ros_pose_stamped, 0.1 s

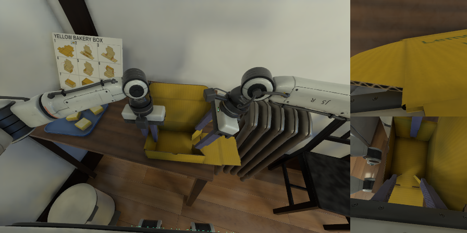R 415 -72 857, 4 37 -93, 100 -6 2, 69. L 423 112 817, 0 -3 -100, -5 -100 3, 20. Base. Head 3 49. Camera 146 4 1268, 66 3 -75, 5 -100 0
right_pose: {position: {x: 0.4145, y: -0.0717, z: 0.8566}, orientation: {x: -0.714, y: -0.675, z: -0.144, w: 0.123}}
right_gripper: {position: 0.0689}
left_pose: {position: {x: 0.4232, y: 0.1119, z: 0.8166}, orientation: {x: 1.000, y: -0.027, z: 0.000, w: 0.015}}
left_gripper: {position: 0.0199}
base: {forward: 0.0000, left: 0.0000, turn_left: 0.000}
head: {pan: 0.050, tilt: 0.849}

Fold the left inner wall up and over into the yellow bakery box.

right_pose: {position: {x: 0.4105, y: -0.0756, z: 0.8422}, orientation: {x: -0.714, y: -0.678, z: -0.129, w: 0.122}}
right_gripper: {position: 0.0698}
left_pose: {position: {x: 0.4249, y: 0.1167, z: 0.8146}, orientation: {x: 1.000, y: -0.027, z: 0.000, w: 0.002}}
left_gripper: {position: 0.0087}
head: {pan: 0.052, tilt: 0.848}
